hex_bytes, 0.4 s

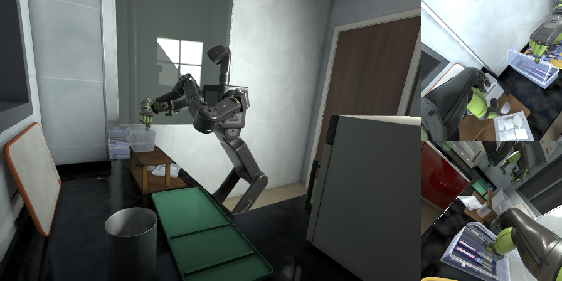R -369 251 1264, -1 92 -38, 40 -35 -85, 22, tips 15 21 124, 15 73 125, 6 43 75, -10 40 66, -22 39 59. L -245 140 1080, -14 99 4, 98 14 14, 19, tips 17 -23 107, 17 -70 107, 6 -43 74, -10 -40 66, -22 -39 59. Base. Camera 1214, 2 23 97, 100 -7 0

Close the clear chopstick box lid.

82B5DF9495A47F9867C6F8008008008008008008008008008008008008008008007FF80B802800800800CD4800800800800800800800800800800800800800800800800800800
